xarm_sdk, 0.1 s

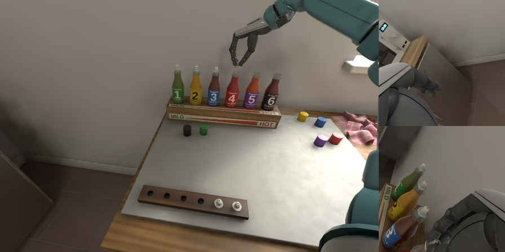R 574 -530 261, 9 3 -100, 96 28 10, 4, tips 16 37 124, 24 55 126, 7 56 126. L 403 398 323, 0 0 -100, -100 0 0, 96, tips 15 12 123, 21 -106 124, 4 -106 125. Base. Head -36 39. Camera 194 -50 447, 63 -45 -63, -58 -81 0
right.set_servo_cartesian([573.7, -529.5, 260.9, 174.4, -0.4, 106.2])
right.set_gripper_position(33)
right.move_thumb(15.7, 36.8, 124.1)
right.move_index(23.6, 54.7, 125.5)
right.move_middle(6.6, 56.3, 125.6)
left.set_servo_cartesian([402.6, 397.9, 322.7, -179.9, -0.1, -90.0])
left.set_gripper_position(850)
left.move_thumb(15.2, 12.0, 123.1)
left.move_index(21.2, -105.7, 124.2)
left.move_middle(4.1, -106.2, 125.3)
base.move(0.0, 0.0, 0.0)
head.move(-35.5, 38.7)

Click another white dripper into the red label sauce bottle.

right.set_servo_cartesian([577.4, -532.8, 257.8, 174.1, -0.1, 105.0])
right.set_gripper_position(0)
right.move_thumb(14.2, 43.8, 122.1)
right.move_index(22.8, 51.1, 123.8)
right.move_middle(6.3, 51.1, 123.4)
left.set_servo_cartesian([402.4, 397.8, 322.7, -179.9, -0.1, -90.0])
base.move(-0.2, 0.1, 0.0)
